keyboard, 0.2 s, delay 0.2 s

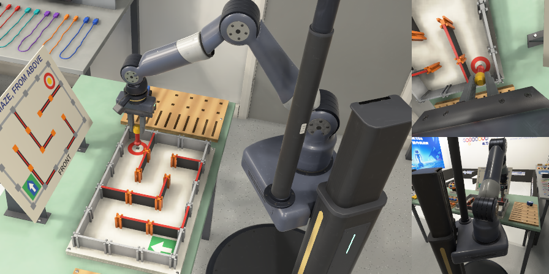R -141 1078 1175, 0 100 -1, -98 1 21, 23. Base. Camera 1168, 5 68 73, 100 -7 0

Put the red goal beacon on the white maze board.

> f9 x23
